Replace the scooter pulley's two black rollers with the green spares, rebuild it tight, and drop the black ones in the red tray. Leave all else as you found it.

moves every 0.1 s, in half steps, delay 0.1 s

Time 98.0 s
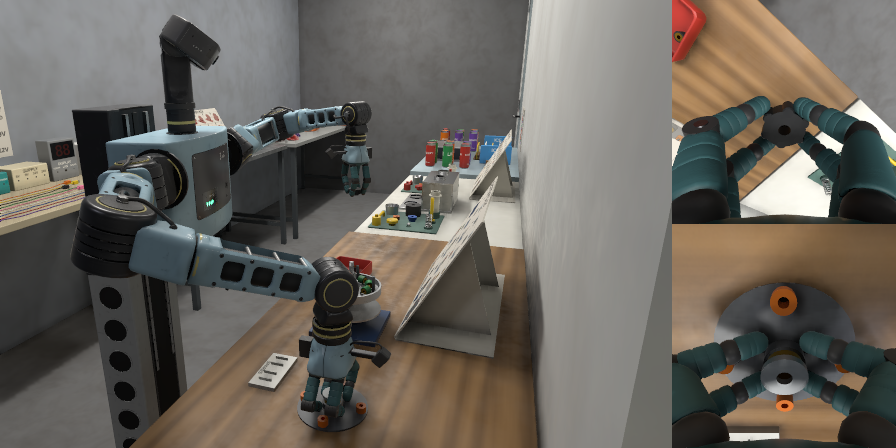C517 R499627413500600500469500405021t519481609i519519609m481519609r481481609e428548398 L515580600500600500466500594019t518515629i519481631m481486629r481520631e454538644

Rt500505500i500495500m500495500r500505500 Li499507498m499502499
Rt500505500i500495500m500495500r500505500 Li499507498m499502499
Rt500505500i500495500m500495500r500505500 Li499507498m499502499r499491497
Rt500500499i500499500m500499500r500501500 Li499507498m499502499r499491497
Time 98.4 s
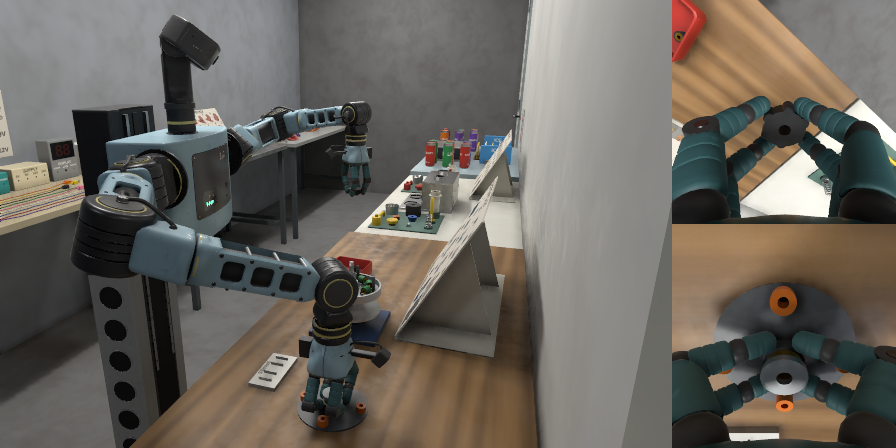C517 R499627413500600500469500405009t519488609i519513609m481513609r481487609e428548398 L515580600500600500466500594019t518515629i519481631m481486629r481520631e454538644

Rt500501498i500497497m500497497r500503497 Li499507498m499501499r499491497
Rt500503496i500494495m500494495r500505495 Lt501499499i499507498m499502499
Rt500505497i500493495m500493495r500507495 Li499507498m499502500r499492498
Rt500503498i500495497m500495497r500505497 Li499507498m499502500r499492498
R500498500t500502499i500497498m500497498r500503498 Lt500499500i499507498m499502500r499492498
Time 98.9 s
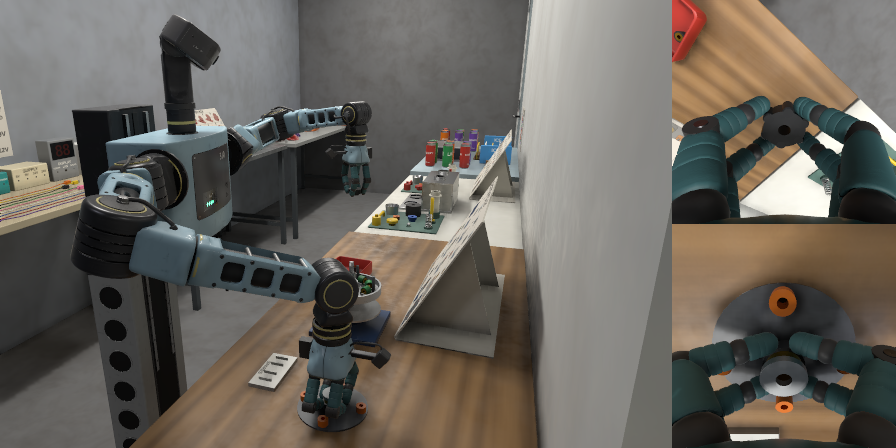C517 R498627413500600500469500405007t519488608i519511608m481511608r481489608e428548398 L515580600500600500466500594018t519515629i519481631m481486629r481520631e454538644

R500486500 Li499507498m499502499
R499470502 Li499507498m499502499
R499456502 Li499507498m499502499
R498450504 Li499507498m499502499
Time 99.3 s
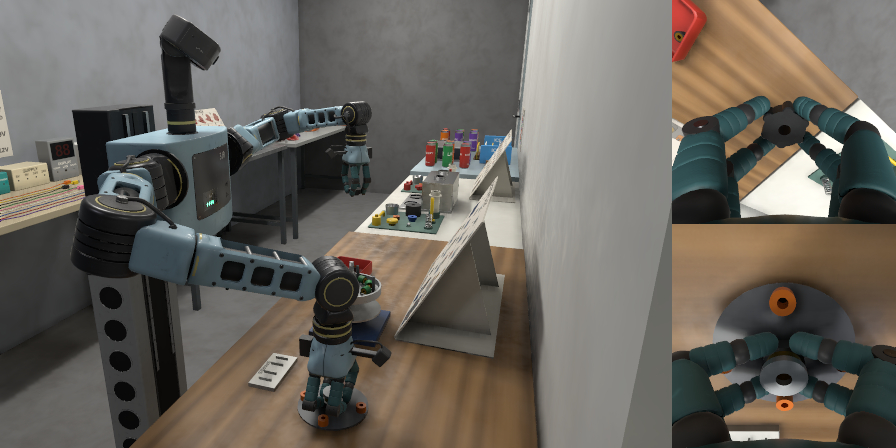C517 R499626413500600500469500405007t519488608i519512608m481511608r481489608e427548398 L515580600500600500466500594018t519515629i519481631m481486629r481520631e454538644

R498446505t500503498i500496497r500504497 Li499507498
R499444508i500495497m500495497r500505497 Li499507498
R500444511t500504497i500494496r500506496
R501446513m500495496
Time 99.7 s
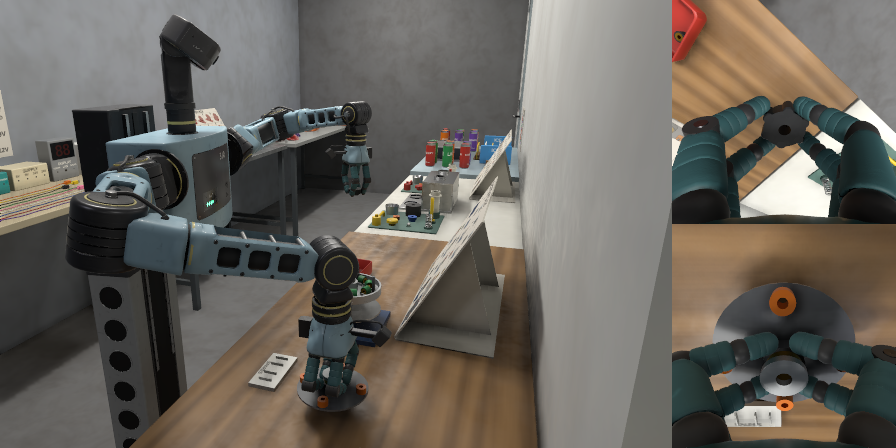C517 R499617413501600500469500405007t519488608i519512608m481511608r481489608e425546397 L515580600500600500466500594018t519515629i519481631m481486629r481520631e454538644

R501448518
R502448521t500503498
R502448525
R502448529
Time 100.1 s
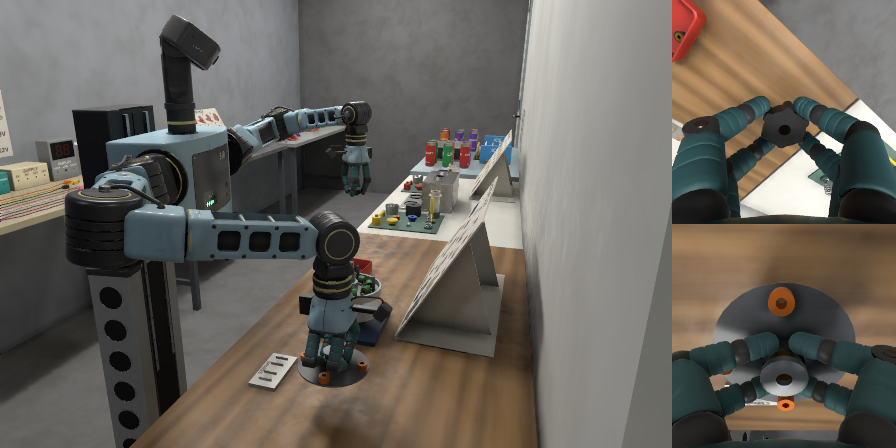C517 R499609416501600500468500405006t519489608i519511608m481511608r481489608e425545397 L515580600500600500466500594018t519515629i519481631m481486629r481520631e454538644

R503448537
R503448543 Lm500501500
R504446554e525478509
R508446567e532476512
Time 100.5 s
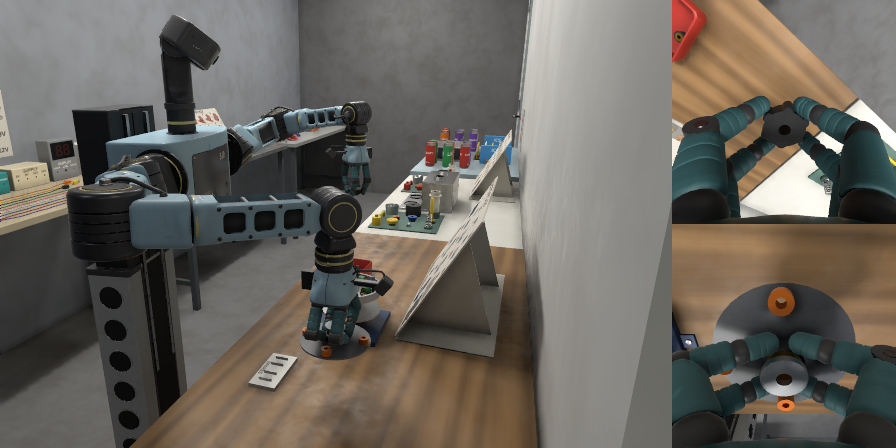C517 R500600421500600500468500405006t519489608i519511608m481511608r481489608e427543398 L515580600500600500466500594018t519515629i519481631m481486629r481520631e454538644

R509448583e541472516
R513452600e551468523 Lm500502499
R514458616
R516464627
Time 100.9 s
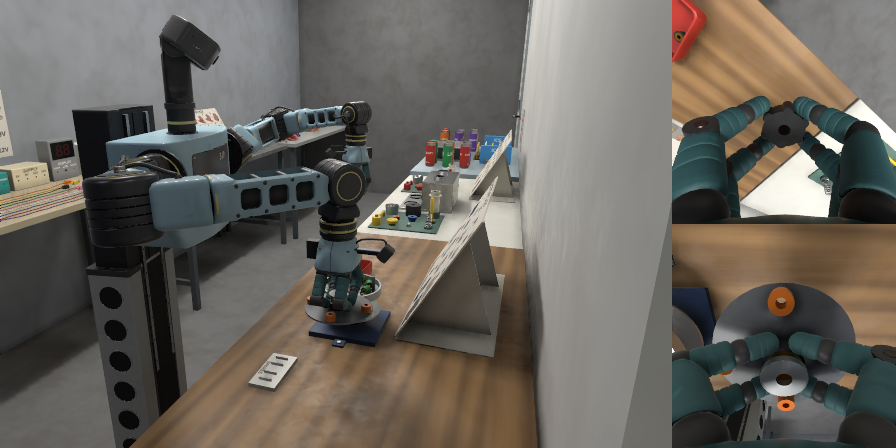C517 R502592433500600499469500405006t519489608i519511608m481511608r481489608e433538400 L515580600500600500466500594018t519515629i519480631m481485629r481520631e454538644

R516474636
R517482639
R516492641
R518498637e581478569
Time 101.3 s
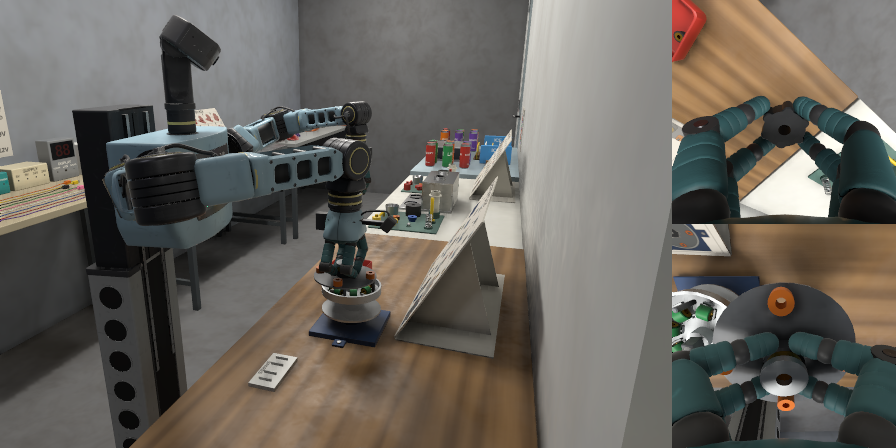C517 R505587454500600499468499405006t519489608i519511608m481511608r481489608e445534407 L515580600500600500466500594018t519515629i519480631m481486629r481520631e454538644

R515508625e571482567
R511514603e558488561
R508512567
R502508534
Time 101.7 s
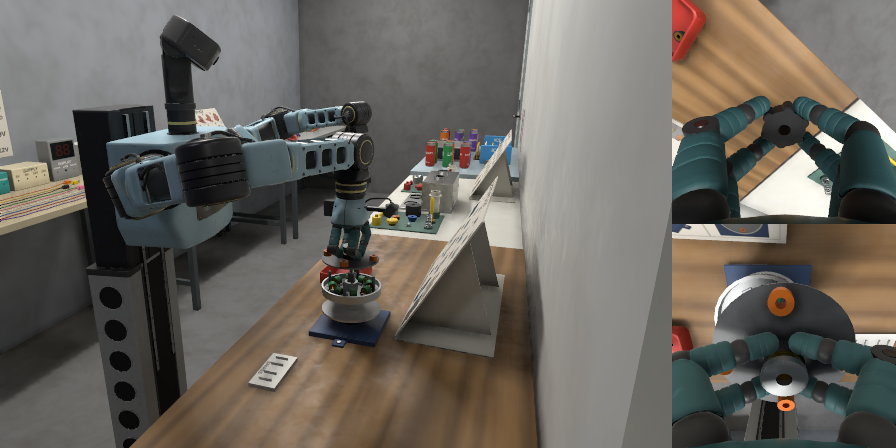C517 R508587475500600499469499405006t519489608i519511608m481511608r481489608e458531418 L515580600500600500466500594018t519515629i519480631m481486629r481520631e454538644

hold
hold
hold
Lr500491497
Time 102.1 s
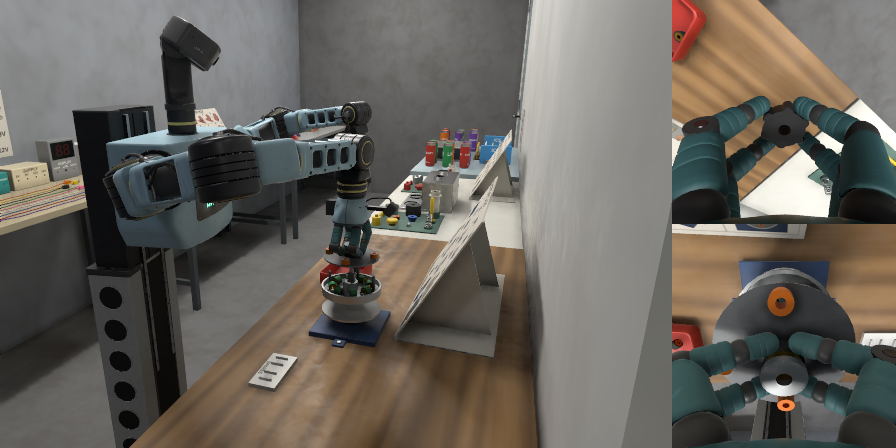C517 R508588480500600500469500405006t519489608i519511608m481511608r481489608e460531421 L515580600500600500466500594018t519515629i519480631m481486629r481520631e454538644

R496504498500502500500
R496514498500506500500
R497526497500508500500
R496534498
R498534499
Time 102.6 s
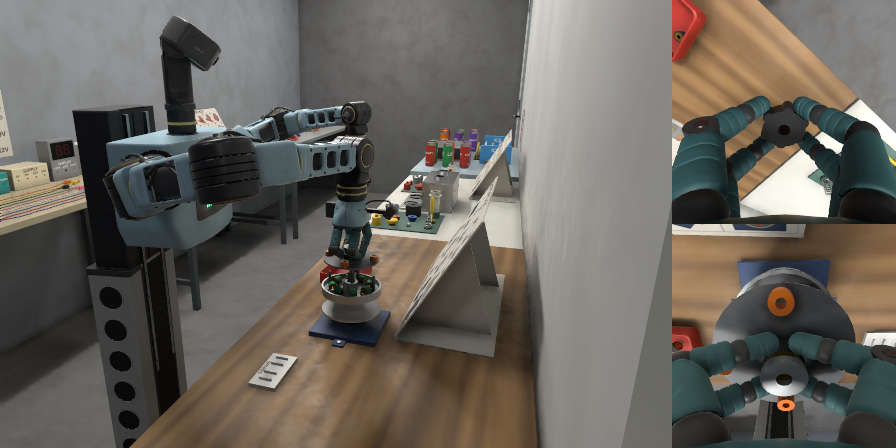C517 R508590480500600500466500406006t519489608i519511608m481511608r481489608e460531420 L515580600500600500466500594018t519515629i519480631m481486629r481520631e454538644

R497528501
R498522499
R496518498
R498516499
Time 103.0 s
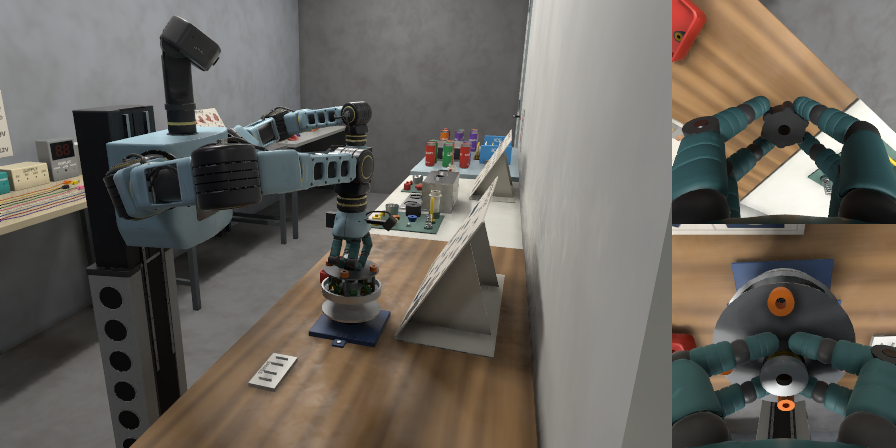C517 R508595480500600500465500406006t519489608i519511608m481511608r481489608e460533420 L515580600500600500466500594018t519515629i519480631m481486629r481520631e454538644

R498518499
R498522499
R498522499
R498520499
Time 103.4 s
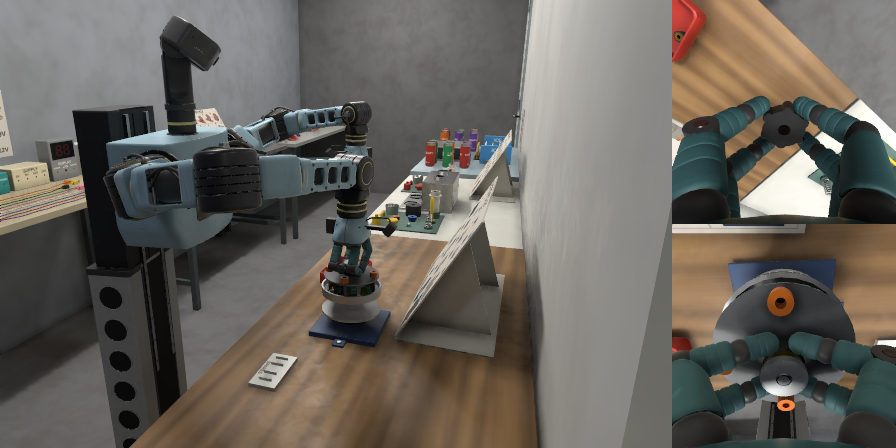C517 R508599479500600500465500406006t519489608i519511608m481511608r481489608e461535420 L515580600500600500466500594018t519515629i519480631m481486629r481520631e454538644

R498516499
R497512501
hold
hold
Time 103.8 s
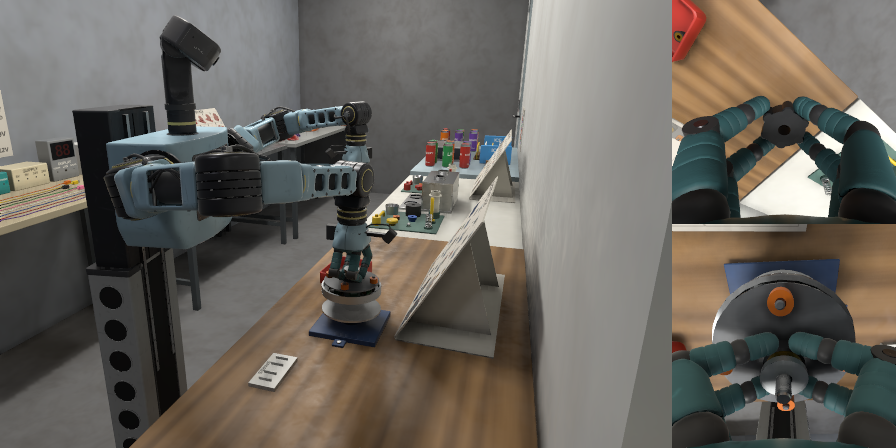C517 R508602479500600500465500406006t519489608i519511608m481511608r481489608e461536420 L515580600500600500466500594018t519515629i519480631m481486629r481520631e454538644

R498498499
hold
hold
hold
L496496465500504500500t499499500
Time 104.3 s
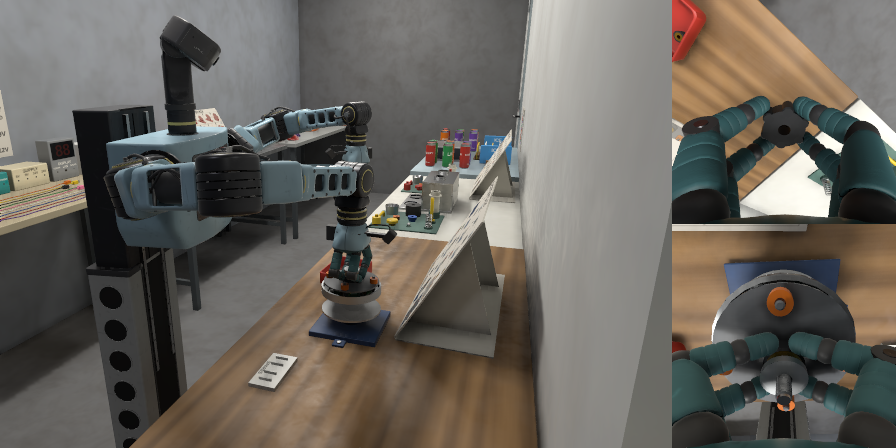C517 R508602479500600500465500406006t519489608i519511608m481511607r481489608e461536420 L515580600500600500466500594018t519515629i519480631m481486629r481520631e454538644

R498502499t500500499i500498498m500498498r500502498 L494492430500506500500
R498502499t500493501i500506501m500506501r500493501 L492490385500512500500
R498500499t500487503i500514503m500514503r500486503 L491492358500516500500i501508497
R496484498t500486503i500515503m500515503r500485503 L489498342500526500500t500498499i501510497m501503499r501490497e577426429
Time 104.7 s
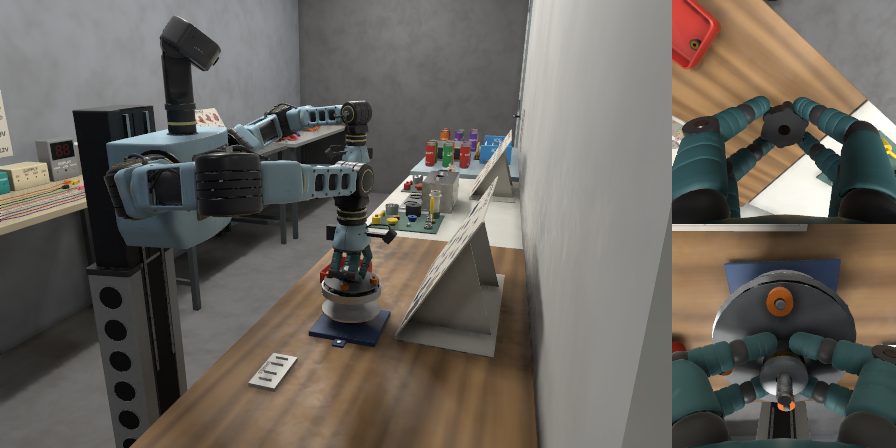C517 R508602479500600500465500406009t519487608i519512608m481512607r481488608e461536420 L514579591500600500469500595018t518515629i519480631m481485629r481520631e458534641

R496462498t500488502i500513502r500487502 L489500338498538499500t500497499i501511496m501505498r501488496e579428415
R491424490t500494501i500507501m500505501r500493501 L487502337497544501500
R485392476t500499500i500502500r500498500 L487502337497546501500i500512496
R464394438 L485502336497540501500
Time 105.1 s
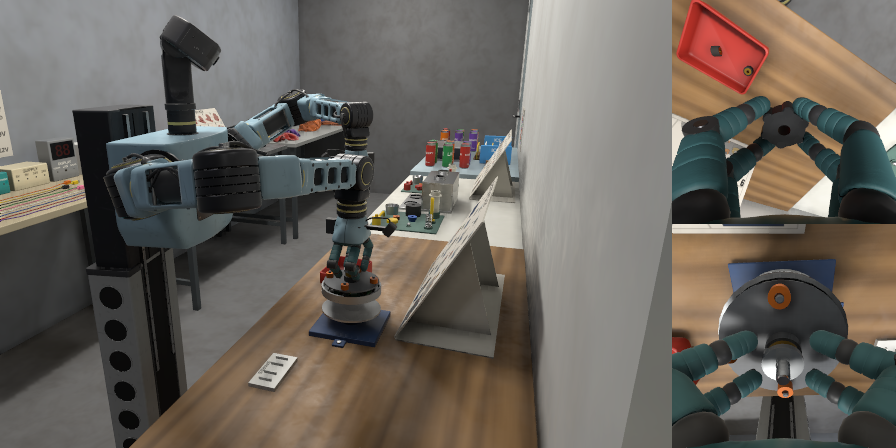C517 R508596479500600500465500406037t519473611i519526611m481526610r481474611e460534420 L513578566500600502486498599017t518514629i519481630m481486629r481520631e471522628

R443416401t500501500 L488502335496534500500
R425446368t499500500 L489502333496522498500
R417468352t499500500 L487502332e548476362
R414482348t500499500 L488504335
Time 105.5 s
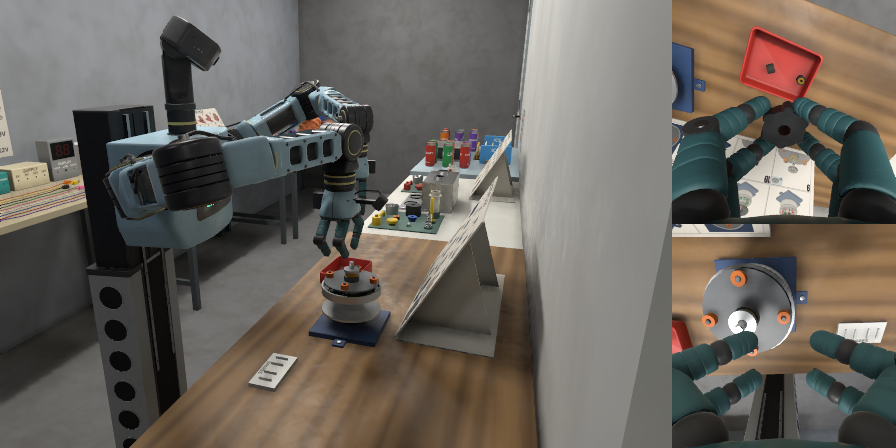C517 R501581466501600500465501406036t518474611i519526611m481526611r481474610e448531410 L512578539500600501506499600017t518514629i519481630m481486629r481520631e483516609

R414490348t501500500 L488504335
R414496348 L487506337
R415502351 L488506335
R423508367 L487510337
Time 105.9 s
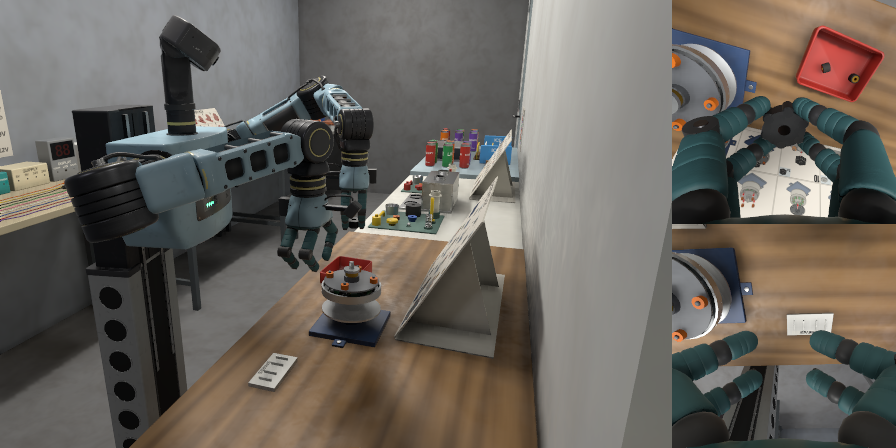C517 R488578441501600501465501406036t519474611i519526611m481526611r481474610e425537398 L510579513500600502508499600017t518514629i519481630m481486629r481520631e488514584

R437512391 L489512342
R458512431 L490522369
L494530401r500488496
R491504490 L495528443m500504499
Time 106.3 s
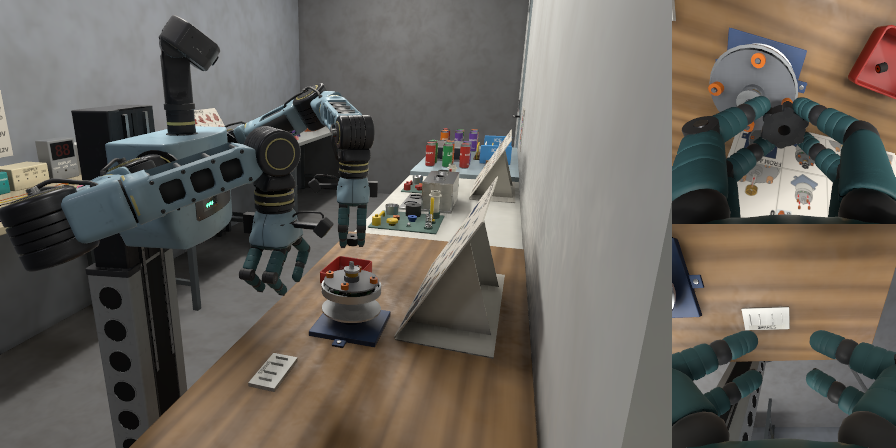C517 R477579422501600501465501406036t519474611i519526611m481526611r481474610e408545396 L509580487499600502508499600017t518514629i519481630m481486629r481520631e487519559

hold
hold
Lt500501500i500507498m500501500r500492497
R497502501 Lt500501500
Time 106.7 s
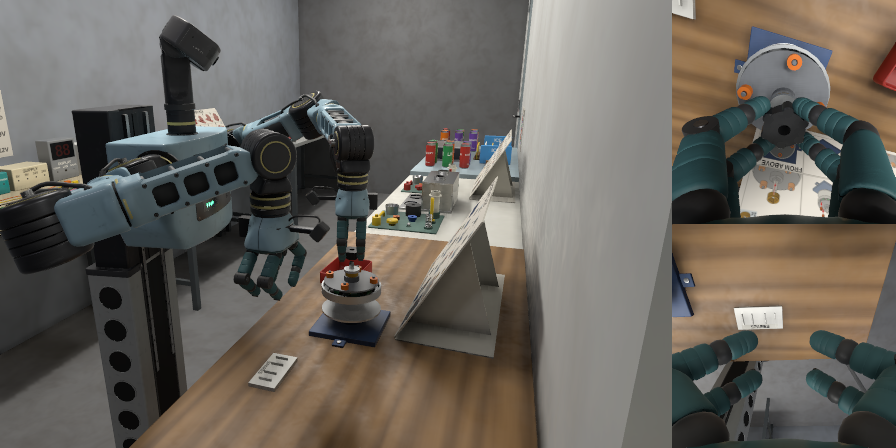C517 R476580421500600500465500406036t519474611i519526611m481526611r481474610e407545396 L508584480500600501508499600017t518514629i519481630m481486629r481520631e486522552

Lt500499500
Lt500499500m500501500
L499500502
R498500504 Lr500492498
R500500504 L501500503
hold
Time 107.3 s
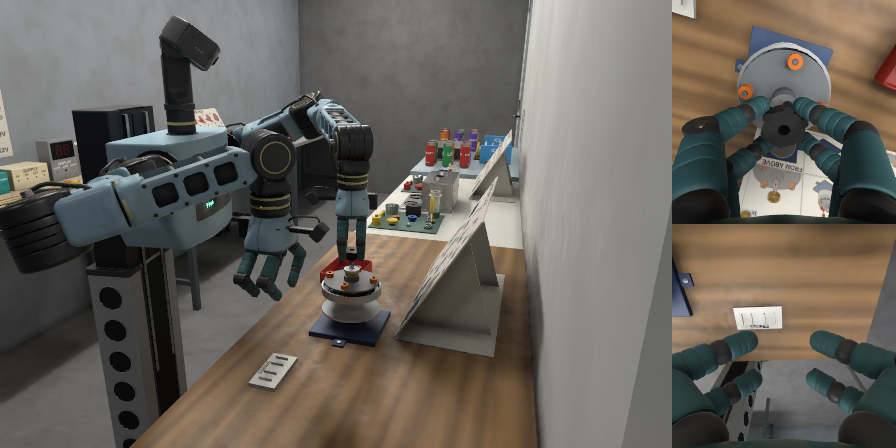C517 R476580420500600500465500406036t519474611i519526611m481526611r481474610e407545396 L508584479500600500508500600018t518515629i519480631m481485629r481520630e486522552

hold
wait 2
L497502503
L495508502
L495510502
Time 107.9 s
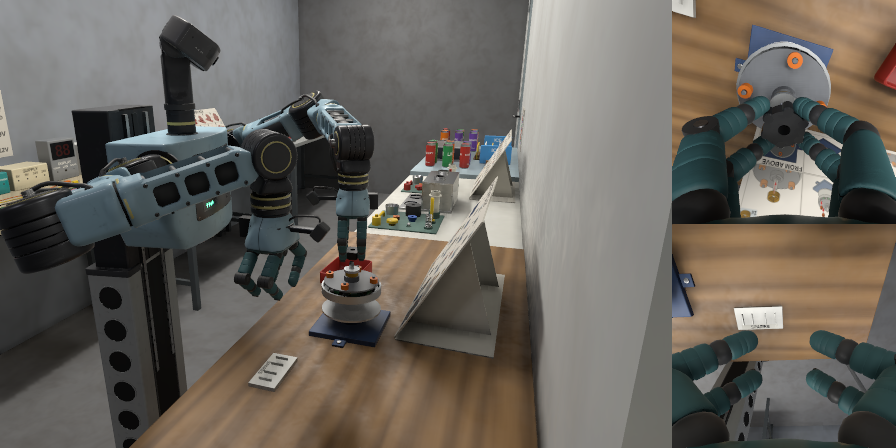C517 R476580421500600500465500406036t519474611i519526611m481526611r481474610e407545396 L509584480500600500508500600018t518515629i519480631m481485629r481520631e486522552

L497514501
L497514501
L499514502
L497514503
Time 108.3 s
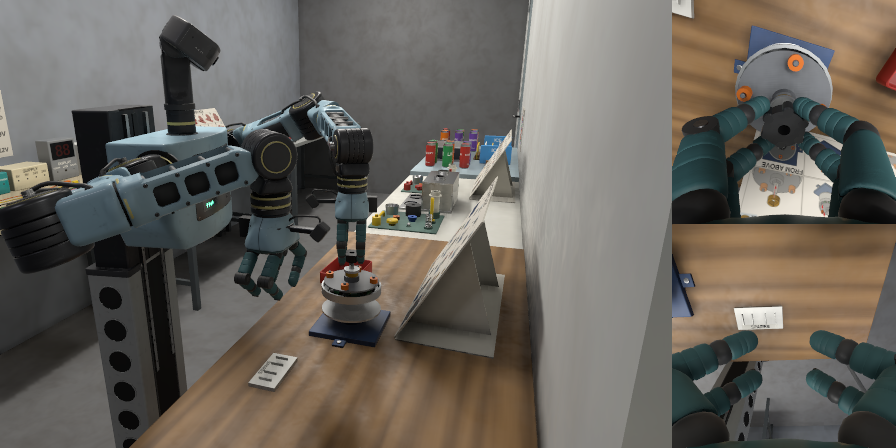C517 R476580421500600500465500406036t519474611i519526611m481526611r481474610e407545396 L508586479500600500508500600018t518515629i519480631m481485629r481520631e486523552

L498512504
L497510503
hold
L499504502
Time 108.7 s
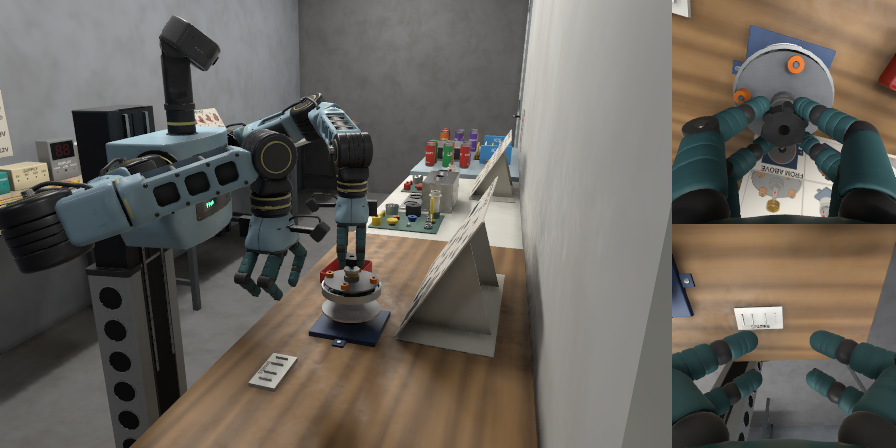C517 R476580421500600500465500406036t519474611i519526611m481526611r481474610e407545396 L508588480500600500508500600018t518515629i519480631m481485629r481520631e486524552

Li500509497m500503499r500491497
Li500508498m500502500r500492498
hold
L499502502500508500500
L499502502500550500500m500502499
L499502502500598500500
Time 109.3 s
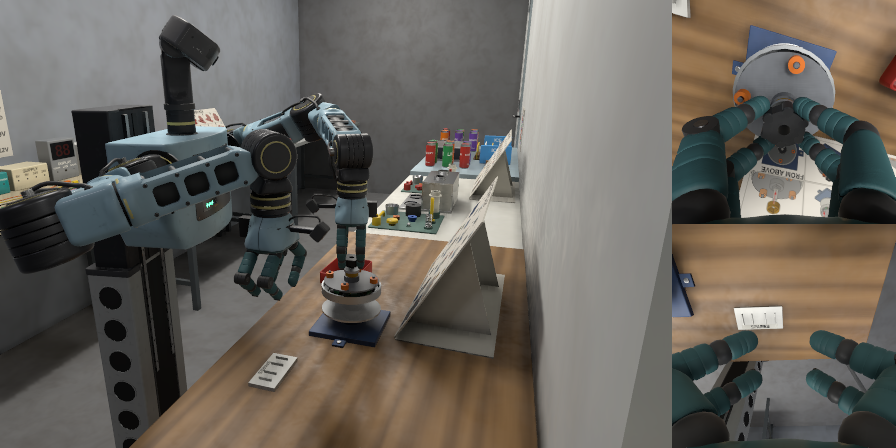C517 R476580421500600500465500406036t519474611i519526611m481526611r481474610e407545396 L508588479500600500508500600019t519515629i519480631m481485630r481520631e486524552

L498502504500636500500r500491497
L498502504500652500500t500498500i500510497m500503499r500489497
L498502504500656500500t500497499i500511496m500504498r500488496
L499502502500658500500i500512496m500505498
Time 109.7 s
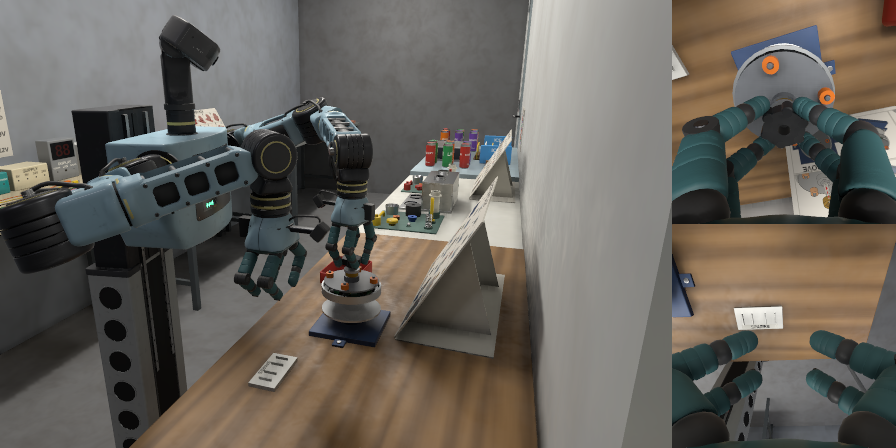C517 R476580421500600500465500406036t519474611i519526611m481526611r481474610e407545396 L508588479500600500566500576018t519515629i519480631m481486629r481520631e488526553

L499502502500658500500
L499502502500658500500
L499502502500658500500
L499502502500658500500
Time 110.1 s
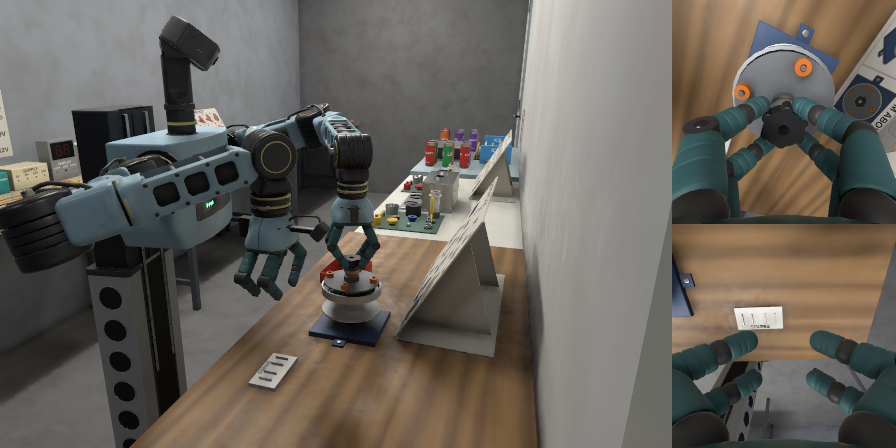C517 R476580421500600500465500406036t519474611i519526611m481526611r481474610e407545396 L508588479500600500600500497017t519514629i519480631m481486629r481519631e489530553

L498502504500658500500
L498502504500658500500
L498502504500658500500
L499502502499658502500
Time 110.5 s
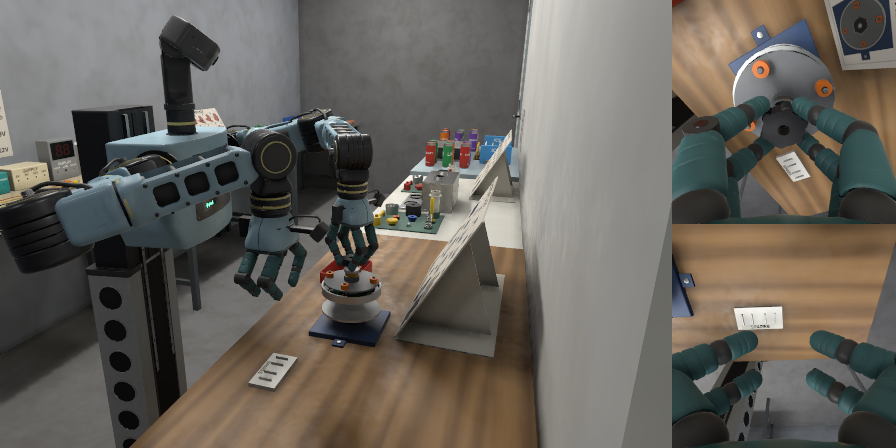C517 R476580421500600500465500406036t519474611i519526611m481526611r481474610e407545396 L508588479500600500560500420017t519514629i519480631m481486629r481519631e490532554

L499502502497658501500
L499502502497658501500
L499502502498658499500
L499502502500658500500
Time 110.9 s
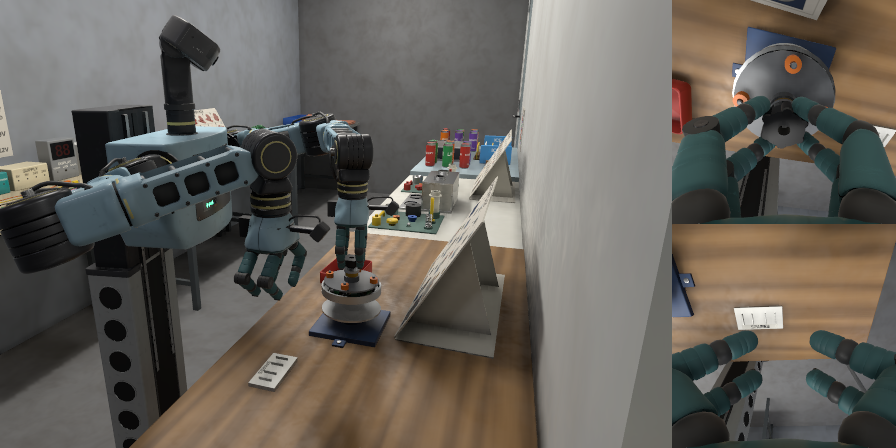C517 R476580421500600500465500406036t519474611i519526611m481526611r481474610e407545396 L508588479499600500476500403017t519514629i519481631m481486629r481519631e491535554

L499502502500658500500
L499502502500658500500
L499502502498658499500
L499502502500658500500
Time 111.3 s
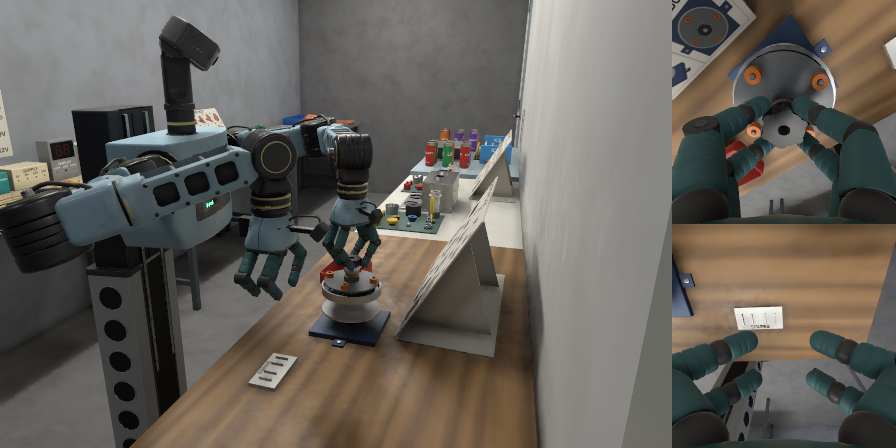C517 R476580421500600500465500406036t519474611i519526611m481526611r481474610e407545396 L508588479500600500409500458017t519514629i519481631m481486629r481519631e491536554

L499502502500658500500
L499502502500658500500
L499502502499658502500
L499502502500650500500i500512496
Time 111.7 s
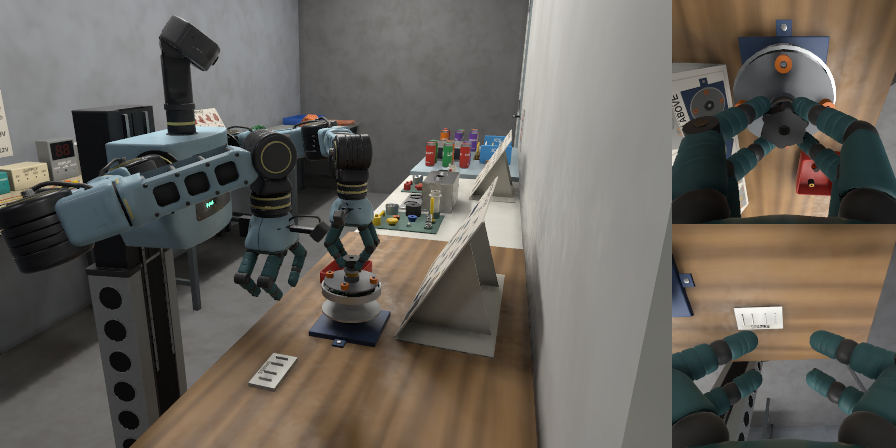C517 R476580421500600500465500406036t519474611i519526611m481526611r481474610e407545396 L508588479500600500410500544017t519514629i519481631m481486629r481519631e491538554

L497502501500608500500
L497502501500560500500
hold
Lt500501500i500508497m500501500r500492498
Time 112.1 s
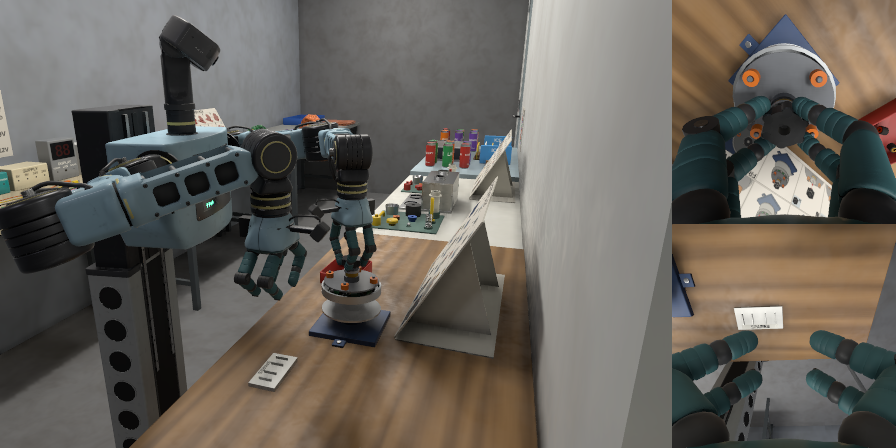C517 R476580421500600500465500406036t519474611i519526611m481526611r481474610e407545396 L508588479500600500457500590017t519514629i519481631m481486629r481519631e491539554

L499502502500502500500
hold
Lt500499500i500509497m500502499r500490497
Li500508498m500501500r500491498
L498500504i500504499r500496499
L498500504500498500500t500501500i500500499m500499500r500501500
Lt500503500i500498500m500498500r500502500
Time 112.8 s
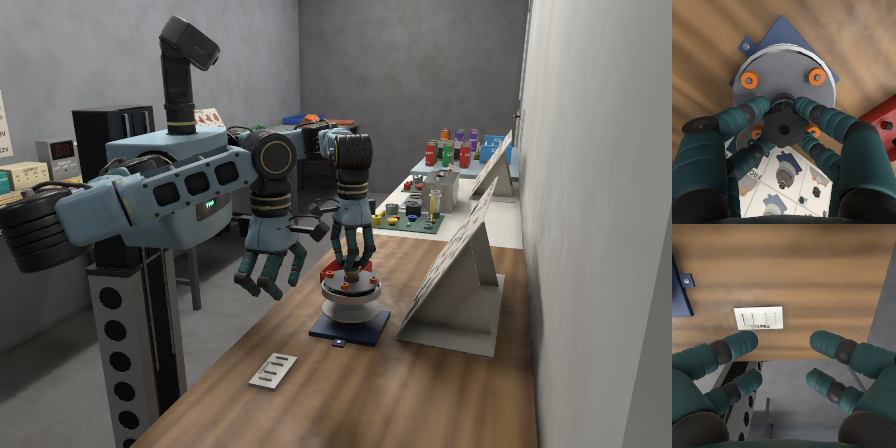C517 R476580421500600500465500406036t519474611i519526611m481526611r481474610e407545396 L508588479500600500460500592019t519515629i519480631m481486629r481520631e491539554

L499500502500496500500t500505500i500496500m500496500r500504500
L499500502500470500500t500508501i500494500m500491501r500506500
L497500501500424500500t500507501i500494500m500490501r500506500
L497500501500380500500t500506501i500497500m500492501r500503500
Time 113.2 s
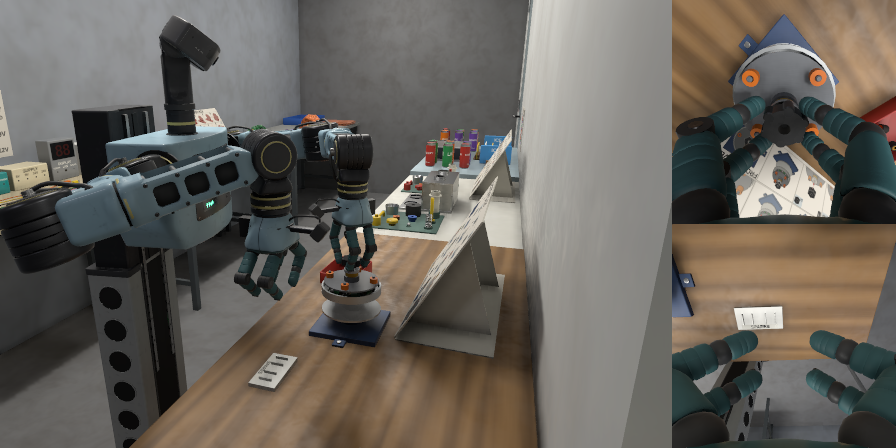C517 R476580421500600500465500406036t519474611i519526611m481526611r481474610e407545396 L508588479500600500452500588030t519521630i519475631m481480630r481525631e491539554

L497500503500354500500e498486504
L498500504500344500500t500502501
L498500504501340498500
L499500502501340498500
